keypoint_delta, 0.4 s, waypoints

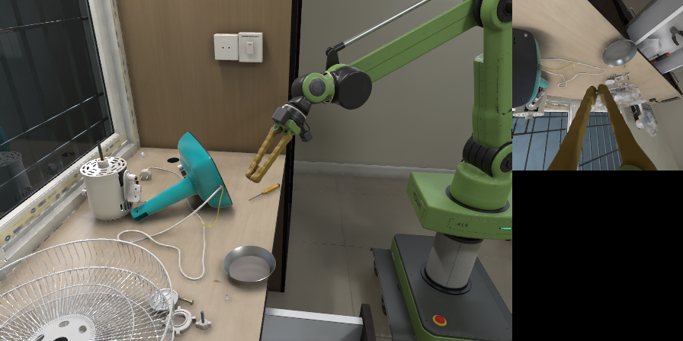R -6 415 775, -55 70 -45, 66 3 -75, 3. Camera 606, 0 46 89, 100 0 0

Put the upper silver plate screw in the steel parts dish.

R461557345567557567554556569
